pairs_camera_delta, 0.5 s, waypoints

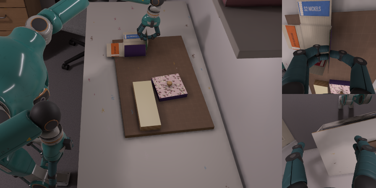R -234 207 932, -4 66 75, 10 -74 66, 126, tips 0 -75 146, 12 74 147, -12 74 147. L 27 -279 1617, -19 66 73, 98 7 20, 0, tips 0 9 128, 12 -5 132, -12 -5 132. Base. Camera 1106, 4 -66 -75

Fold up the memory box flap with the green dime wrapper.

R: position x=+0 y=+0 z=+0 | L: position x=+0 y=+8 z=-3 rotation rx=-0.2 ry=+5.1 rz=+5.8 thumb thumb_x=+0 thumb_y=-4 thumb_z=-3 index index_x=+0 index_y=+2 index_z=+0 middle middle_x=+0 middle_y=+2 middle_z=+0 | base forward=+0 left=+0 turn_left=+0.0
